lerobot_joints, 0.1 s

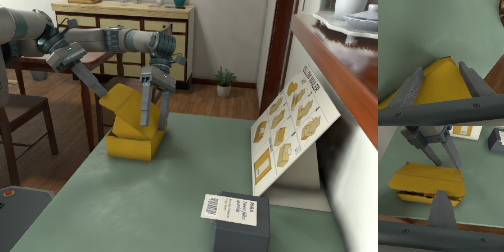R joints 117 24 -95 129 71 -91 106, 575 -53 178, 69 -1 -72, -1 -100 0, 0. L joints 93 14 -82 63 111 -71 25, 743 -72 96, 3 -57 -82, -39 -76 52, 80. Torso joints 498. Base. Camera 975 -923 541, -13 88 -45, 99 16 4
{"right_j1.pos": 117.1, "right_j2.pos": 23.7, "right_j3.pos": -95.1, "right_j4.pos": 128.8, "right_j5.pos": 70.7, "right_j6.pos": -91.2, "right_j7.pos": 106.2, "right_grip.pos": 0, "left_j1.pos": 93.0, "left_j2.pos": 13.7, "left_j3.pos": -82.4, "left_j4.pos": 63.4, "left_j5.pos": 110.5, "left_j6.pos": -70.8, "left_j7.pos": 25.0, "left_grip.pos": 63, "t1.pos": 497.8, "forward.pos": 0.0, "left.pos": 0.0, "turn_left.pos": 0.0}

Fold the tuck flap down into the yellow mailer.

{"right_j1.pos": 113.3, "right_j2.pos": 20.9, "right_j3.pos": -102.0, "right_j4.pos": 136.3, "right_j5.pos": 54.4, "right_j6.pos": -96.1, "right_j7.pos": 117.3, "right_grip.pos": 0, "left_j1.pos": 93.0, "left_j2.pos": 13.6, "left_j3.pos": -82.4, "left_j4.pos": 63.2, "left_j5.pos": 110.8, "left_j6.pos": -71.2, "left_j7.pos": 25.1, "left_grip.pos": 62, "t1.pos": 497.3, "forward.pos": 0.0, "left.pos": 0.0, "turn_left.pos": 0.0}
